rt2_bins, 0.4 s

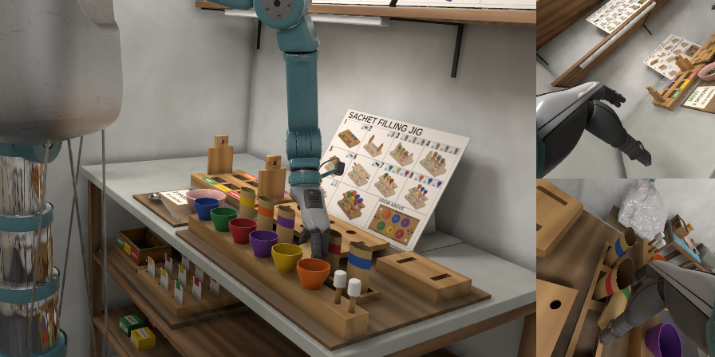R 40 -633 52, 15 9 -98, -87 -46 -18, 96, tips 15 -12 123, 21 103 125, 4 106 126. L 464 101 231, 27 -44 -86, -45 73 -51, 96, tips 15 12 123, 21 -106 124, 4 -106 125. Base. Camera -1029 -821 495, 93 25 -26, 28 -96 7

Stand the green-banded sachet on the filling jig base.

0 128 128 126 128 128 128 0 128 130 129 128 126 129 128 128 128 128 128 128 128 128 128 0 128 128 128 128 128 128 128 128 128 128 128 128
